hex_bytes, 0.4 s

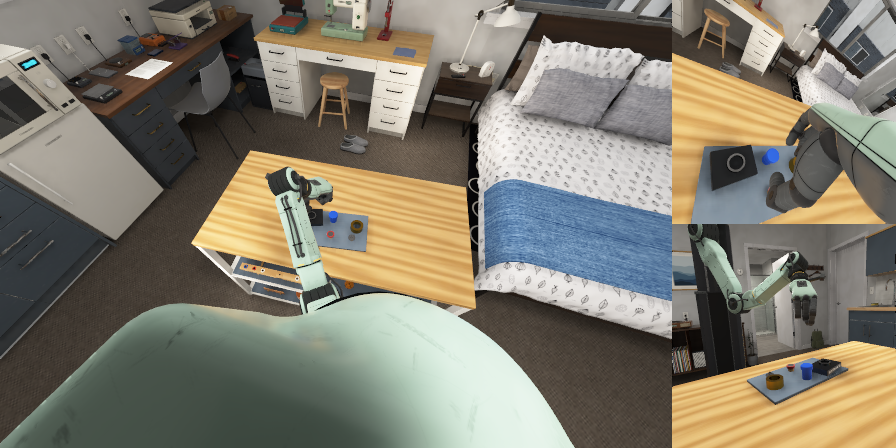R -68 709 540, 0 100 0, 68 0 73, 31, tips 21 20 135, 22 88 131, 8 53 90, -14 48 80. Camera 884, 1 84 53, 100 -1 0

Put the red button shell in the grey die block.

64D80A9A68177F08DCC837FC82D81280E7A97EB8047FC7E58028007E6
